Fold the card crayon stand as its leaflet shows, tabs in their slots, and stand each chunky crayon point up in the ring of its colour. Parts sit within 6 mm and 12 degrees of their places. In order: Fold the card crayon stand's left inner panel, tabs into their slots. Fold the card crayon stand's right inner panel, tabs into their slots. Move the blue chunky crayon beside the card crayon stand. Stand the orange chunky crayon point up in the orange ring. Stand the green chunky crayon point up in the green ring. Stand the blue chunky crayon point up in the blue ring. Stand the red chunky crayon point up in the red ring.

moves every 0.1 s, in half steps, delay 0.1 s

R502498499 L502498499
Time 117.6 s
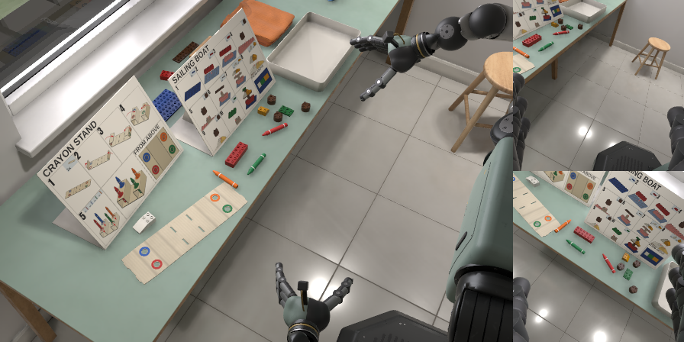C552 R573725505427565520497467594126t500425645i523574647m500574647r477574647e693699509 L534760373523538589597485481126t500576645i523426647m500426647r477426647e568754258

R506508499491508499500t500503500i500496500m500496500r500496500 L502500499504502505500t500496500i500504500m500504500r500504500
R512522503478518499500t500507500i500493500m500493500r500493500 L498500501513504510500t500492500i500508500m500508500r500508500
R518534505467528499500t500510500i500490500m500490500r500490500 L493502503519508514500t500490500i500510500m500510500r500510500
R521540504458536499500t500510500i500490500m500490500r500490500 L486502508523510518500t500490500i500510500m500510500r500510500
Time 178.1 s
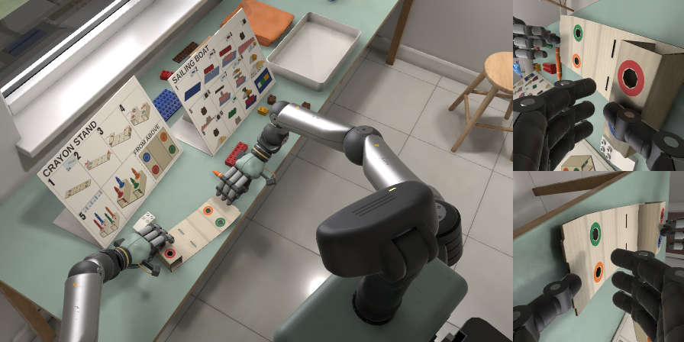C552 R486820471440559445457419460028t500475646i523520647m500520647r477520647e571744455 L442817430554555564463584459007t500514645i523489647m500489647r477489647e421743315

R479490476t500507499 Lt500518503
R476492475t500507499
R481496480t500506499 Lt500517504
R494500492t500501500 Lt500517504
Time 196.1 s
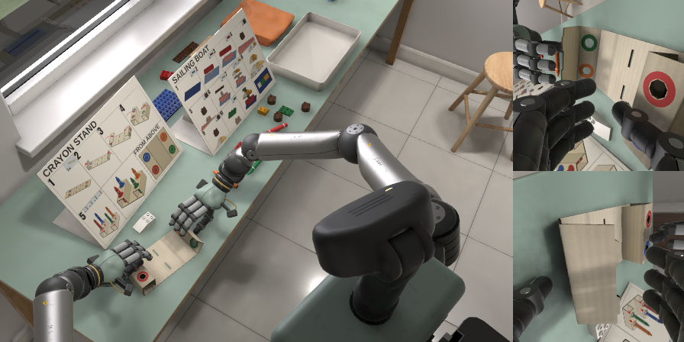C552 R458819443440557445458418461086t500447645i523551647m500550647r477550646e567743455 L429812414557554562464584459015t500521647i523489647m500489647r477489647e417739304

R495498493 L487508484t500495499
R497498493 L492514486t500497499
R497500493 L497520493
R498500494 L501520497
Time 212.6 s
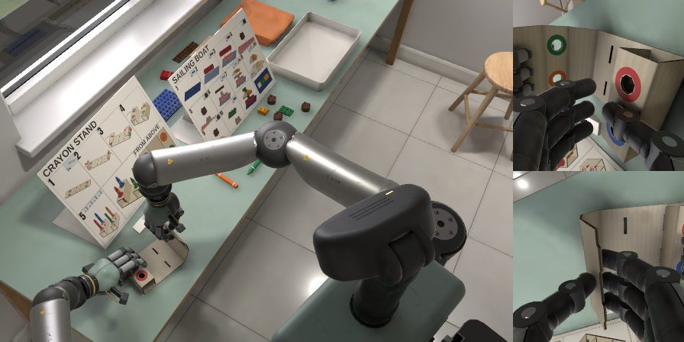C552 R446802433503600503426504433002t500489645i523508647m500509647r477509646e514707425 L425817412557553563465585461007t500513645i523489647m500489647r477489647e418742304

R520490515487500514500t500491500i500510499m500509500r500509500 Lt500521504
R524494520484500518500t500487500i500512500m500511500r500511501
R529500527481500521500t500487501i500512500m500512500r500512501
R533506531477500523500t500488500i500512500m500512500r500512500
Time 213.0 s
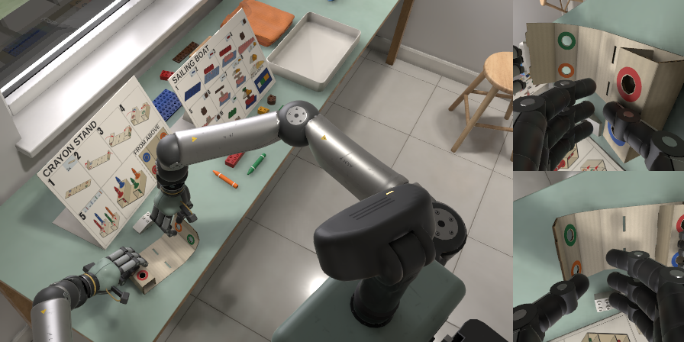C552 R450800437491599493426488433020t500480644i523518647m500517646r477518646e526706438 L426817412557553563465585461007t500513646i523489647m500489647r477489647e418742304

R535510531474500526500t500488500i500512500m500512500r500512500 Lt500520503
R534518529470500532500t500488500i500512500m500512500r500512500
R530524524468500536500t500487500i500512500m500512500r500512500 Lt500520503
R525532522464500537500t500487500i500512500m500512500r500512500
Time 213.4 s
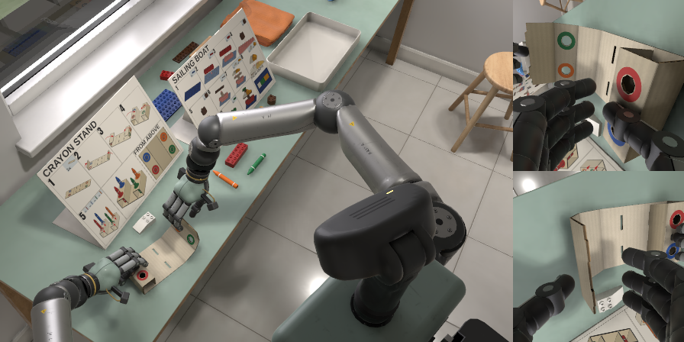C552 R457803443470592474432460438047t500467645i523532647m500532646r477532647e547712453 L426817412557553563464585461007t500513645i523489647m500489647r477489647e418742304

R519536518464500537500t500487500i500512500m500512500r500512500
R514538513469500533500t500487500i500512500m500512500r500512500 Lt500519504
R507538506475500528500t500489500i500510500m500511500r500510500e536556502
R501536502480500524500t500493500i500507500m500507500
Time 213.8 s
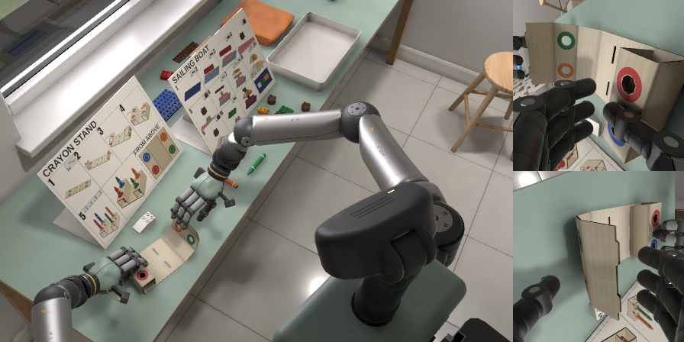C552 R460810446449573454446431451075t500452645i523546647m500546647r477546647e565727459 L426817412556553563464585461007t500513645i523489647m500489647r477489647e418742304

R497532499482500519500
R495528493487500514500 Lt500518504
R490522487491500510500r500501500
R489514490494500507500
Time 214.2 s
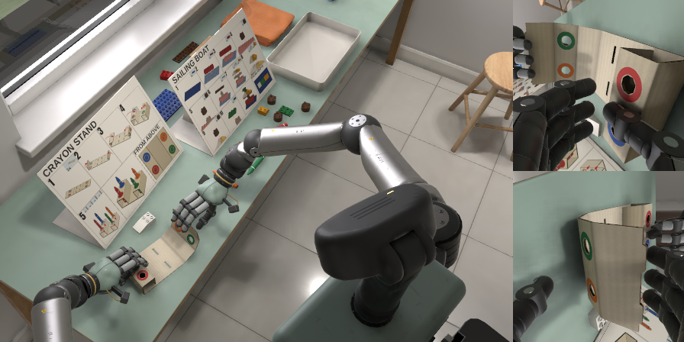C552 R460817445440560446456420460085t500448645i523551647m500551647r477550647e568736458 L426817412556553563464585461007t500513645i523489647m500489647r477489647e418742304

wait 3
R499500498
hold
Lt500517504
R498500496
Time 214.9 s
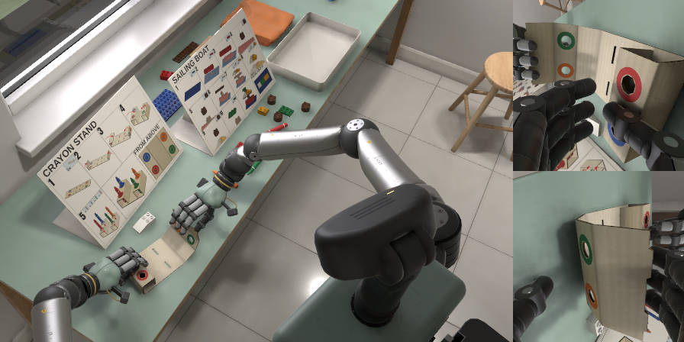C552 R458818444439557445458418461085t500448645i523551647m500551647r477551647e567739457 L426817412556553563464585461007t500513645i523489647m500489647r477489647e418742304

R497500497
hold
hold
hold
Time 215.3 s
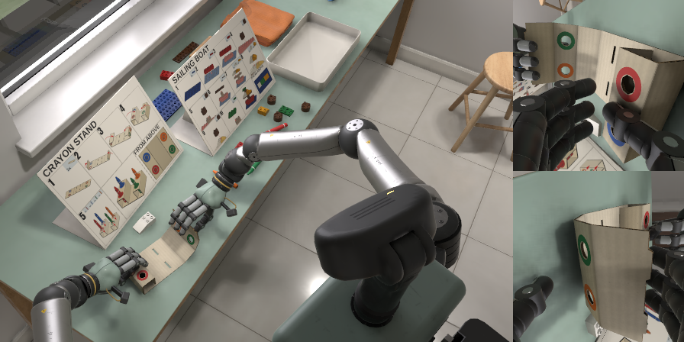C552 R458818444439557445458418461085t500448645i523551647m500551647r477551647e567739457 L426817412556553563464585461007t500513645i523489647m500489647r477489647e418742304

R490502491499500503500
R479502483497498503500
R476504480497498503500
R476504480
R480506478498500501500
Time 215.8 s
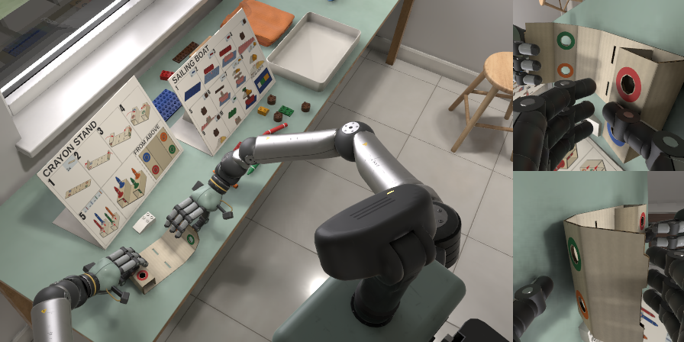C552 R454818441439555444460417462085t500448645i523551647m500551647r477551647e564741456 L426817412556553563464585461007t500513645i523489647m500489647r477489647e418742304

R481504482
R486498487 Lt500517504
R489490490
R488482488
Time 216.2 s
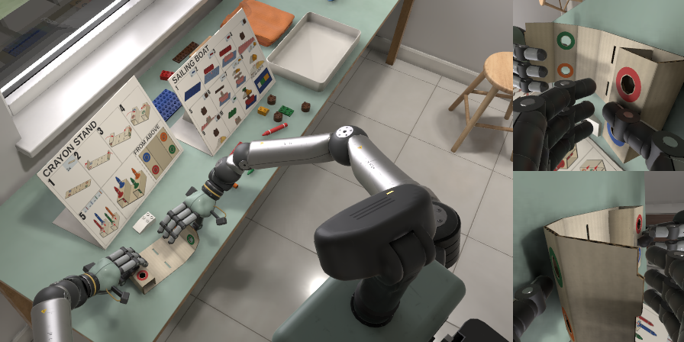C552 R450819437438555443460416463085t500448645i523551647m500551647r477551647e561743454 L426817412556553563464585461007t500513645i523489647m500489647r477489647e418742304

R487478486
R485480485
R485486485
R485490485
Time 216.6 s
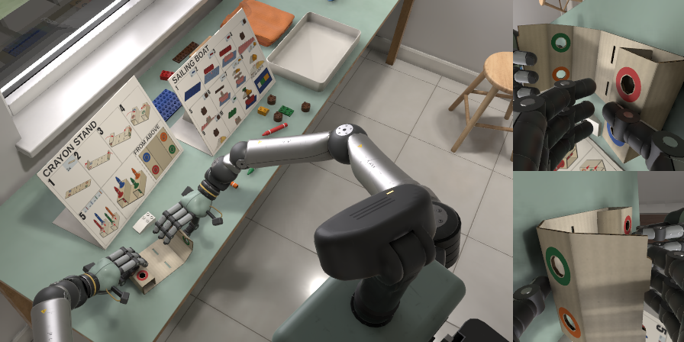C552 R448815435438555443460416462086t500446645i523551647m500551647r477551647e560741454 L426817412556553563464585461007t500513645i523489647m500489647r477489647e418742304

R484492483t500502500
R485494485
R487498486
R489500490
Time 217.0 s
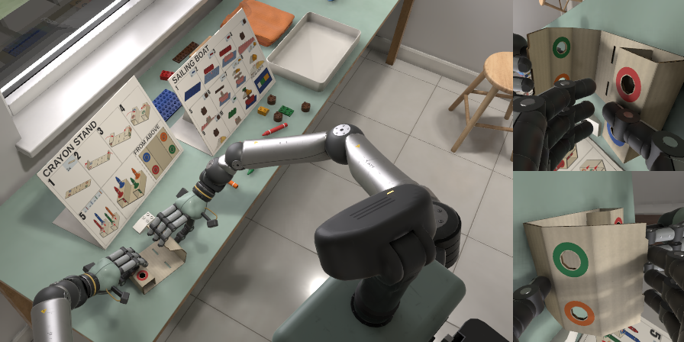C552 R445813432439555443460417462087t500446645i523551647m500551647r477551647e558741454 L426817412556553563464585461007t500513645i523489647m500489647r477489647e418742304

R492500491t500503501
hold
Rt500504501i500499500 Lt500516504
hold
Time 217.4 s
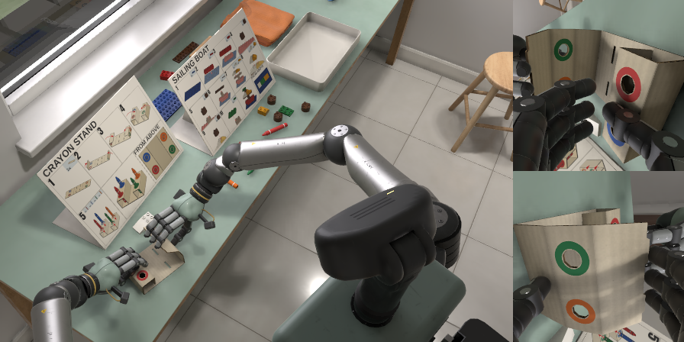C552 R443813431439555444460417462087t500446645i523552647m500551647r477552647e557741453 L426817412556553563464585461007t500513645i523489647m500489647r477489647e418742304

Rt500505501r500499500 Lt500516503
hold
hold
Rt500505500i500498500
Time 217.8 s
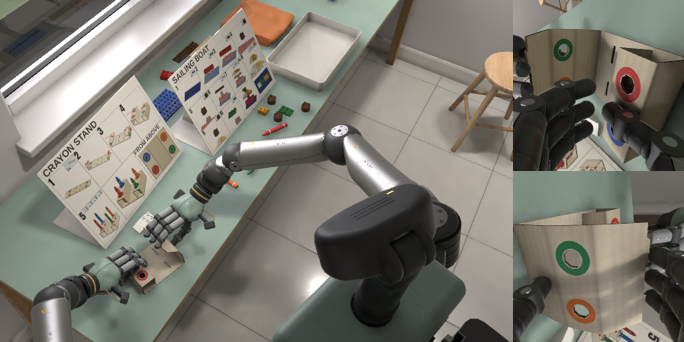C552 R443813431439555444460417462087t500446645i523552647m500551647r477552647e557741453 L426817412556553563464585461006t500512645i523489647m500489647r477489647e418742304

Lt500517504
Rr500498500
Rt500505500
hold
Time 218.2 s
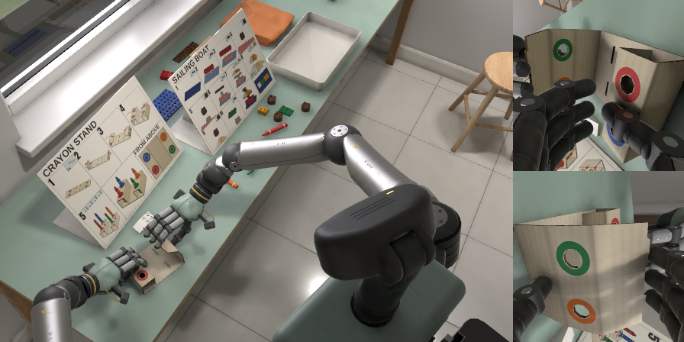C552 R443813431439555444460417462086t500447645i523552647m500551647r477552647e557741453 L426817412556553563464585461006t500512644i523489647m500489647r477489647e418742304

Lt500518504
Ri500498500
hold
R494506492510500489500t500505500i500499500m500496500r500499500
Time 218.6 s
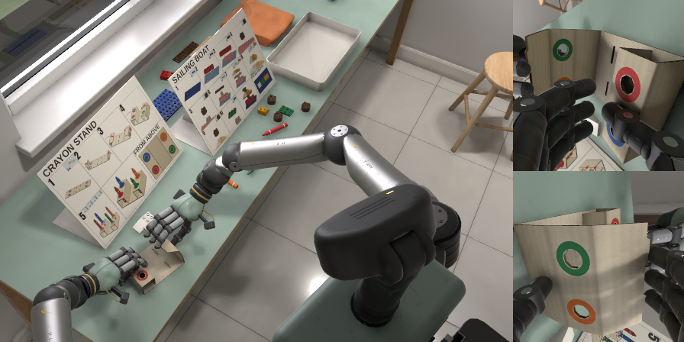C552 R443813431439555444460417462086t500447645i523551647m500551647r477551647e557741453 L426817412556553563464585461006t500512644i523489647m500489647r477489647e418742304

R487514484530500468500t500508500i500501500m500493500 L506522493
R483518481540500457500t500500501m500490500e412432477
R487518484536500463500t500499500i500499500m500499500
R492516491530500469500t500504500i500496500m500499500r500497500 Lt500518505
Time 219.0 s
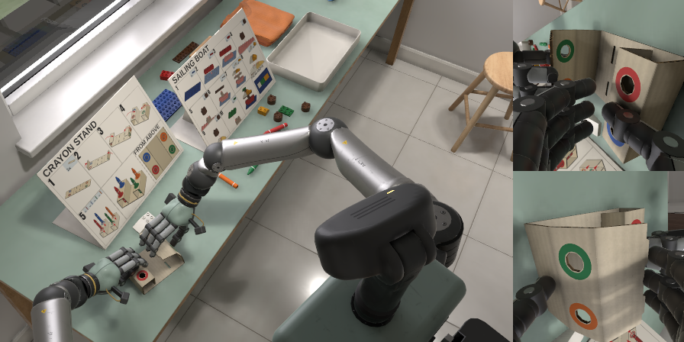C552 R441816428453578458443437447078t500449645i523552647m500545647r477551647e547732451 L426817412556553563464585461006t500512644i523489647m500489647r477489647e418742304

R496516495524500474500t500506500m500501500
R497512499521500478500i500496500m500498500r500497500
R499512498519500479500t500506500i500497500m500497500r500497500
R499508498513500486500r500497500
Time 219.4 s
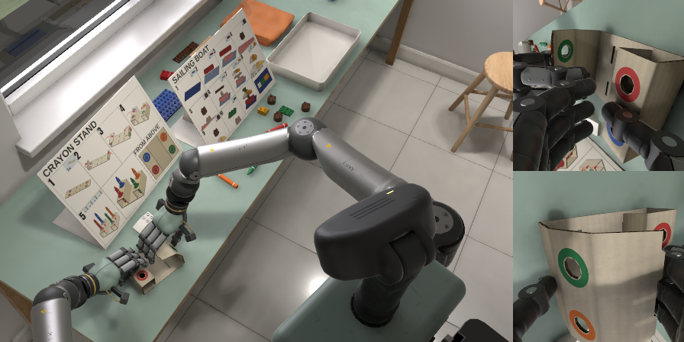C552 R440819428469591472433459438075t500452645i523548647m500545647r477548646e534726445 L425817412556553563464585461006t500512645i523489647m500489647r477489647e418742304

R500506500506500493500t500504500i500498500m500497500r500497500
Rt500504500i500497500r500497500 Lt500519504
Rt500504500m500497500
Rt500506500i500496500m500496500r500496500
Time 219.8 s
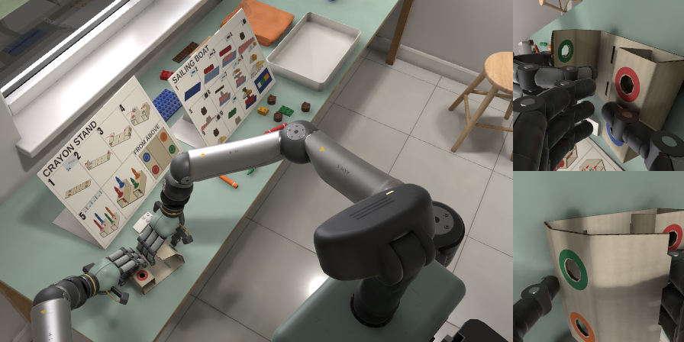C552 R440820428474594476431465436069t500455645i523545647m500542647r477545646e529724441 L425817412556553563464585461006t500512645i523489647m500489647r477489647e418742304

R500500500t500506500m500496500
Rt500506500i500496500r500496500
R500498500499500503500i500498500r500498500
R500494500492500508500t500500501i500502500m500504500r500503500
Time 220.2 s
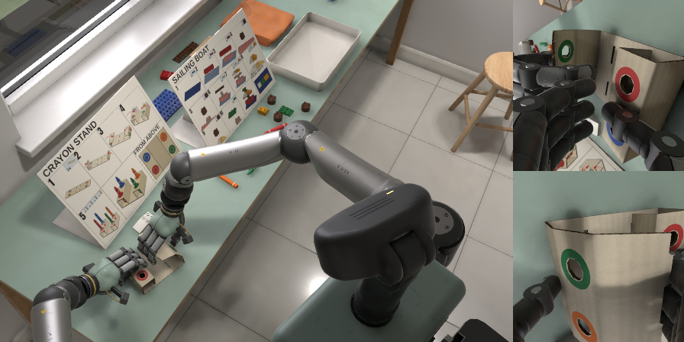C552 R440820428474594476431465436064t500456645i523542646m500538647r477542646e529724441 L425817412556553563464585461006t500512645i523489647m500489647r477489647e418742304

R500490500488500512500t500492500i500509500m500512500r500510500
R500488500485500515500t500488500i500513500m500516500r500513500
R500490500485500515500t500489500
R500490500485500515500t500491500 Lt500520504
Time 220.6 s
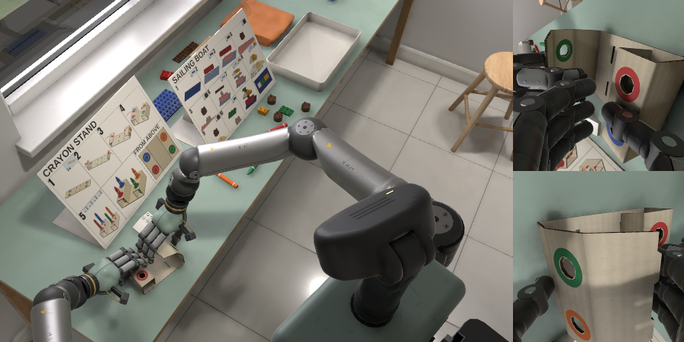C552 R440818428466589469435453440085t500447645i523551647m500550647r477552647e534726445 L425817412556553563464585461006t500512645i523489647m500489647r477489647e418742304

R503490501483500516500t500494499 Lt500520503
R503490503482500519500
R506492504481500521500m500501500
R507490506477500523500t500501500
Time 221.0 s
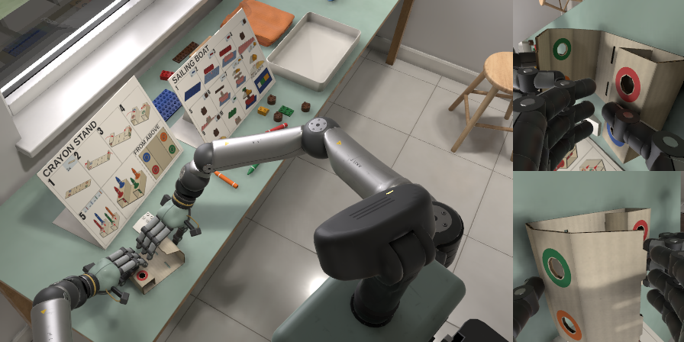C552 R440815428455579458442439446097t500439644i523555647m500554647r477555646e542730449 L425817412556553563464585461006t500512645i523489647m500489647r477489647e418742304

R508490508477500523500
R509494507479500522500t500504501
R509494507482500519500t500505501
R507496506487500514500t500506501
